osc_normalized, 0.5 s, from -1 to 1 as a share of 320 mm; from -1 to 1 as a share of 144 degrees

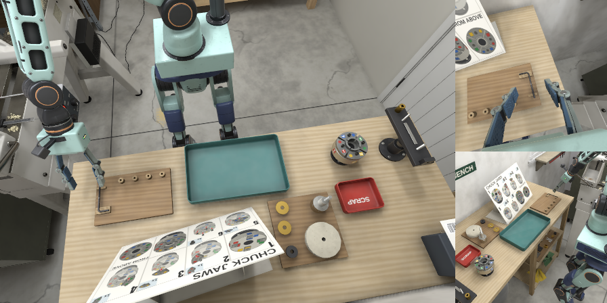R 455 -345 111, 49 -8 -87, -2 -100 8, 70. Base. Camera 741 52 809, -41 5 -91, 16 99 -2

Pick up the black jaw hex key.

[0.000, 0.000, 0.000, 0.000, 0.000, 0.000, -0.01, 0.003, -0.021, 0.000]
